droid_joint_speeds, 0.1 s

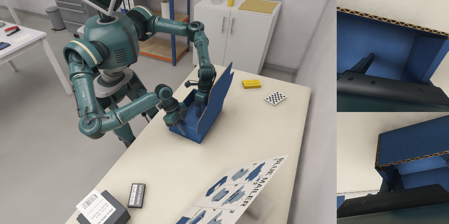R joints 60 40 -65 106 -135 87 -122, 533 -171 40, 47 -1 -88, 1 100 -1, 9. L joints 88 11 -100 69 93 -78 56, 531 23 13, 1 -2 -100, 3 100 -2, 100. Torso joints 362. Base. Camera 823 -689 762, -41 57 -71, 85 53 -6

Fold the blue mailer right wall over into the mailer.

[-0.13, -0.01, -0.09, -0.12, -0.13, -0.21, 0.00, 0.94, -0.02, -0.03, 0.00, -0.08, 0.01, 0.00, -0.05, 0.09, 0.000, 0.000, 0.000, 0.00]
